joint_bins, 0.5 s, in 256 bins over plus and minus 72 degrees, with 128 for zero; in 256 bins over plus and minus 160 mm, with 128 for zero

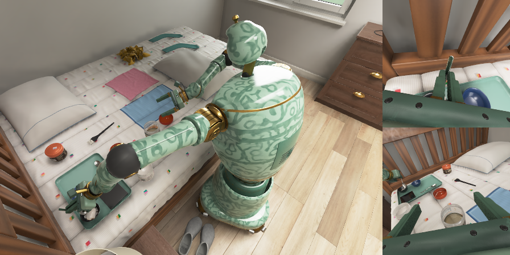R joints 105 6 -108 105 9 -37 -80, 502 213 211, 35 88 -32, 93 -37 0, 110. L joints 26 108 -67 97 25 -52 -22, 337 790 116, 24 81 -54, 96 -29 0, 7. Torso joints 126. Base. Camera -158 587 923, 48 -44 -76, -65 -76 2

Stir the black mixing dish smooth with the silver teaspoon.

128 128 128 128 128 128 128 255 113 135 135 124 155 149 117 0 128 128 128 128
